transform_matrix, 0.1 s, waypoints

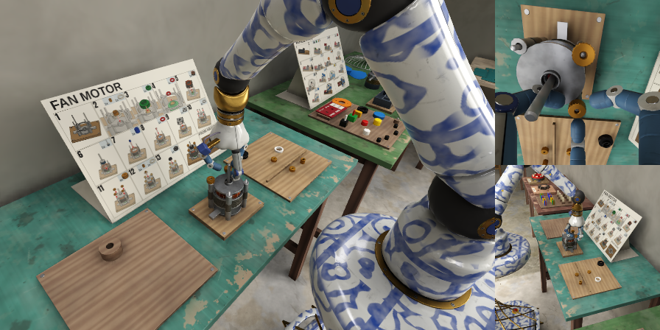R 496 113 90, 0 0 -100, 97 -24 0, 33, tips 0 -24 133, 21 12 132, -21 13 132. Base. Camera 65 449 542, 58 -54 -62, -63 -77 8
matrix: 0.244 0.970 -0.001 0.496 0.970 -0.244 0.000 0.113 0.000 -0.001 -1.000 0.090; gripper: 0.033; thumb: 0.000 -0.024 0.133; index: 0.021 0.012 0.132; middle: -0.021 0.013 0.132
base: 0.000 0.000 0.000

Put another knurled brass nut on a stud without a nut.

matrix: 0.234 0.972 0.001 0.495 0.972 -0.234 0.000 0.113 0.000 0.001 -1.000 0.094; gripper: 0.032; index: 0.021 0.011 0.132
base: 0.000 0.000 -0.001
